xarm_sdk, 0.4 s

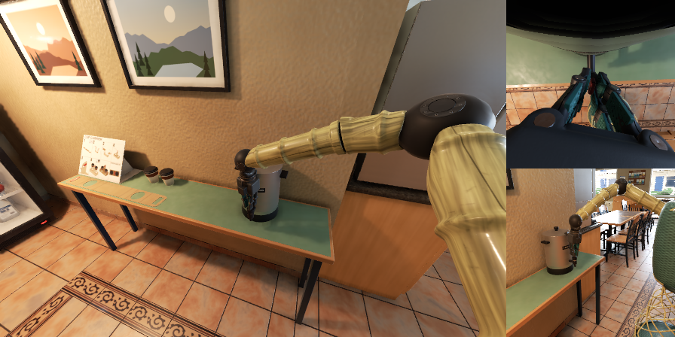R 677 244 944, 14 -1 -99, -29 -96 -3, 13. Base. Camera 135 31 1455, 81 30 -50, 34 -94 0
arm.set_servo_cartesian([677.2, 243.6, 943.8, -178.0, -7.6, -17.0])
arm.set_gripper_position(98)
base.move(0.0, 0.0, 0.0)

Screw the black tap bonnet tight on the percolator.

arm.set_servo_cartesian([677.0, 245.5, 944.6, -172.6, -3.5, -64.4])
arm.set_gripper_position(93)
